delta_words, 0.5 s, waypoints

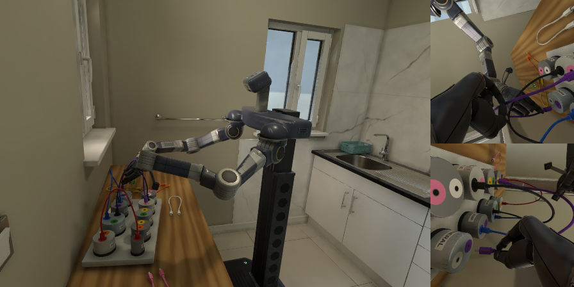R -422 521 1104, -69 60 -41, 46 -8 -89, 0, tips 15 36 125, 16 53 126, 7 45 63, -10 43 56, -22 42 51. L -311 412 1022, -73 47 50, -56 0 -83, 0, tips 18 -39 107, 19 -53 109, 6 -45 62, -10 -43 56, -22 -42 51. Base. Camera 1504, 2 26 97, 100 -6 0

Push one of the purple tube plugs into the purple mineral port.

R left 2t503528489i505474487m500499500r500500499l500500500 L left 1 tipaway 0t504474479i506525479m500501501r500500500l500500500 B500500500
